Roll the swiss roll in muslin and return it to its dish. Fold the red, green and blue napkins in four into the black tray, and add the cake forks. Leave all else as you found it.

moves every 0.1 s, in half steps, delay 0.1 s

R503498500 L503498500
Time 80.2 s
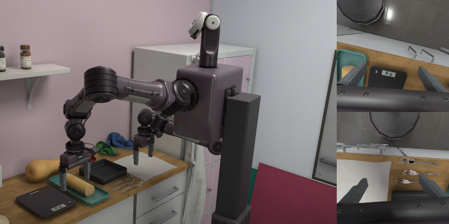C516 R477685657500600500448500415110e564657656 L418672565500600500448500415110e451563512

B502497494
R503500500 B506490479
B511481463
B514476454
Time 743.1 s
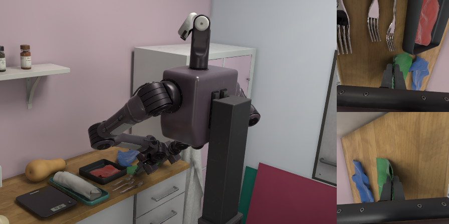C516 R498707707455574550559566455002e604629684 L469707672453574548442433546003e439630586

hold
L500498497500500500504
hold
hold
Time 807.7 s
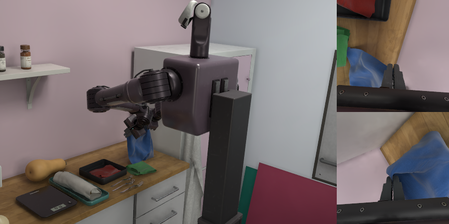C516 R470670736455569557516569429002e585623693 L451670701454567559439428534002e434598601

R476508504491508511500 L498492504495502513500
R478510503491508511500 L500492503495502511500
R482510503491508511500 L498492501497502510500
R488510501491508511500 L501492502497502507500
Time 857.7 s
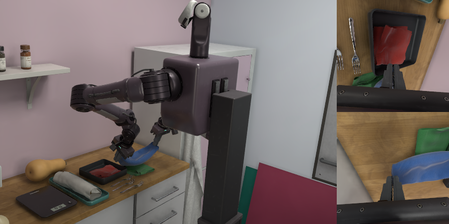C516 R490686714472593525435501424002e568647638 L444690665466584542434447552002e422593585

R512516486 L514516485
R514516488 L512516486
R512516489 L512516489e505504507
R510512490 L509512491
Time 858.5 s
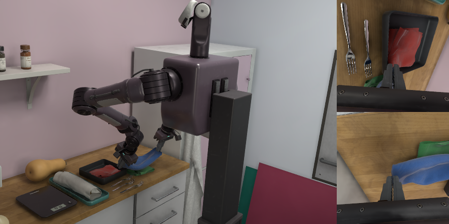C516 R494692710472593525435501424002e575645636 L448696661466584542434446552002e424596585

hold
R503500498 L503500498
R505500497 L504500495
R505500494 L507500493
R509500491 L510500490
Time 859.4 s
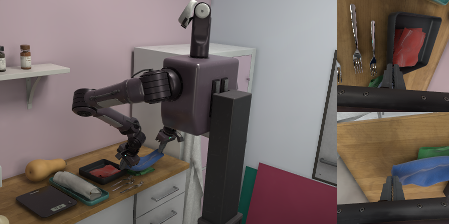C516 R497693707472593525435501424002e579644633 L451697658466584542434447552002e424597585

R512502486 L514502488
R512502486 L512500489
R510502490 L510500490
R509502491 L509500491
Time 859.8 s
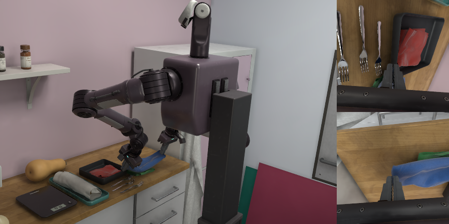C516 R499694705472593525436501424002e581644632 L454697657466584542434446552002e424598584

R507502493 L507500493
R505500494 L505500494
hold
hold
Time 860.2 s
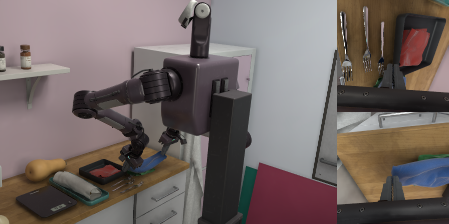C516 R501695704472593525436501424002e583643631 L455698656466584542434447552002e424599584

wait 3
L502498496
R505498497 L504498495
R507498495 L505498494
R507496493 L507498493
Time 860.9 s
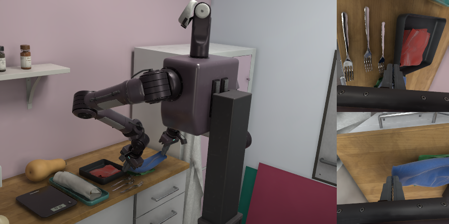C516 R501695704472593525435501424002e583643630 L455698655466584542434447552002e424599584

R509496491 L509496491e501498504
R510496490e512498499 L510496490
R512496489 L510496490
R512496489 L512496489
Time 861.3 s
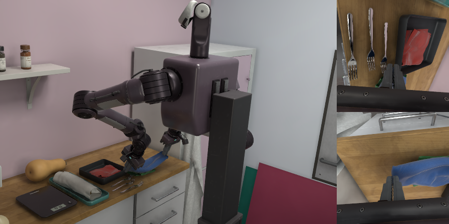C516 R503694702472593525435501424002e585642629 L457697654466584542434447552002e424599584

R510496490 L510496490
R510496490 L510496490
R509496491 L509496491
R507496493 L507496493
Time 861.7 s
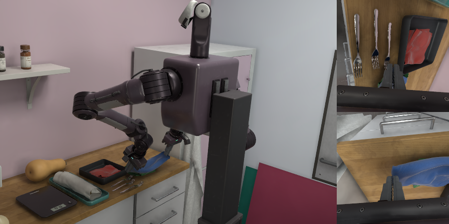C516 R505693701472593525435501424002e587641627 L459696652466584542434447552002e424599584

R505498494 L505498494
R504498495 L504498495
hold
hold
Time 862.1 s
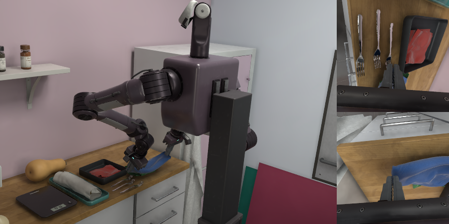C516 R506693700472593525435501424002e588640626 L460696651466584542434447552002e424600583

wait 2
R503498498 L503498498
R505498497 L505498497
R505496494 L505496494
R505494494 L507494493
R505494494 L507494493
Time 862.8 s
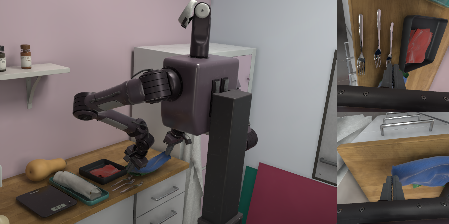C516 R506693699472593525435501424002e588640626 L461696651466584542434447552002e424600583

R505494494 L505494494
R505494494 L504496495
R504496495 L505496497
hold
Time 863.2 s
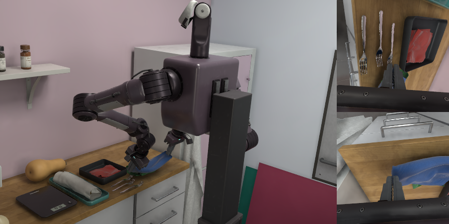C516 R507692698472593525436501424002e588640624 L462695650466584542434447552002e424601582

hold
hold
L499500498
R500500500 L497500500
R497502502 L497500502
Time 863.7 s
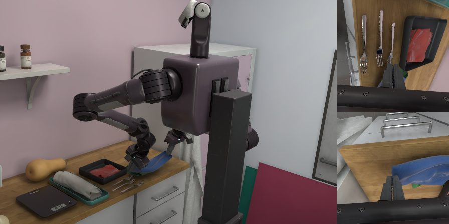C516 R508692698472593525435501424002e588640624 L462695650466584542434447552002e424601582

R495502503 L495502503
R493504505 L493502505
R493504505 L493504505
R492504506 L493504505
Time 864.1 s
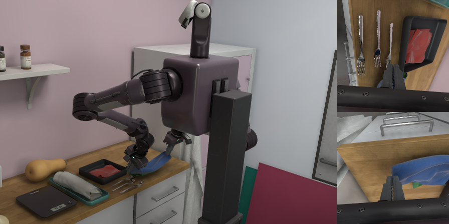C516 R506693700472593525435501424002e588640625 L460695651465584542434446552002e424600583

R492506506 L492504506
R492506506 L490504507
R490506507 L490504507
R490506507 L492504506
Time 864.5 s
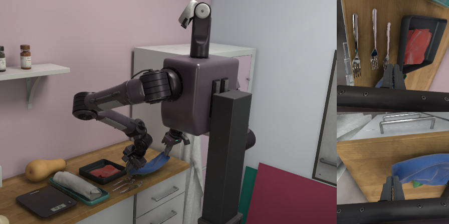C516 R504694701472593525436501424002e586641628 L458697653466584542434447552002e424600583

R490506507 L492504506
R492504506 L492504506e501492509
R493504505 L492504506
R493504505 L493502505
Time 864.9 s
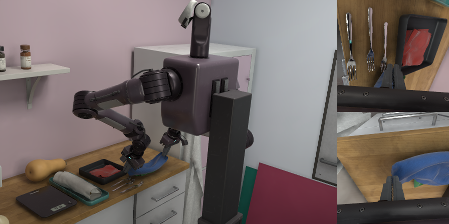C516 R502696703472593524435501424002e585642631 L456698655465584542434446552002e424599584

R495502503 L497502502
R498500501 L497502502
R500500500
R499500498
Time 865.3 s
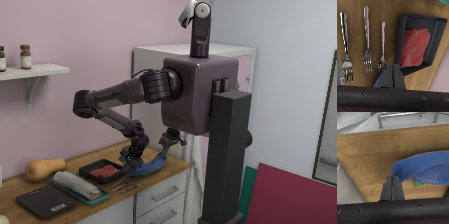C516 R501696704472593525436501424002e584643632 L455699656466584542434447552002e424598585

hold
hold
hold
R500502500 L499498498
R496508501
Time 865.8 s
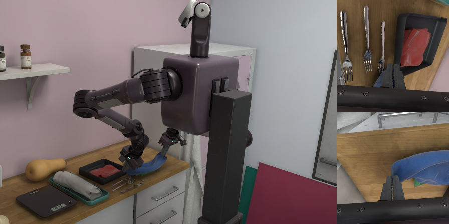C516 R500697704472593525435501424002e584643632 L455699656466584542434447552002e424598585

R491514501 L500496500
R490518502 L498494501
R489522505 L496494501
R487522506 L496494501
